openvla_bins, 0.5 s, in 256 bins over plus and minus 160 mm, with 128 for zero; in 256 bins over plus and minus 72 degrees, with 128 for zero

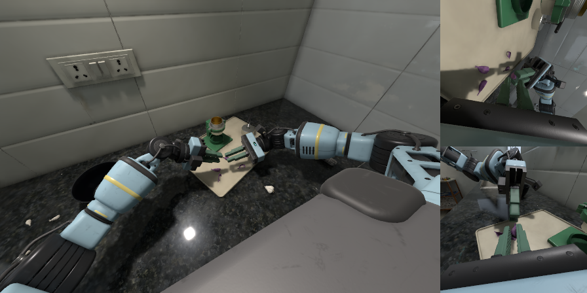R 35 41 583, -93 36 -4, -33 -80 49, 13. L -9 41 567, 85 15 51, 42 -77 -48, 14. Base. Head -27 45. Camera 513, 0 -71 -71

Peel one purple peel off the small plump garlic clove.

128 128 128 128 128 128 25 137 129 132 127 127 129 33 128 128 128 128 128
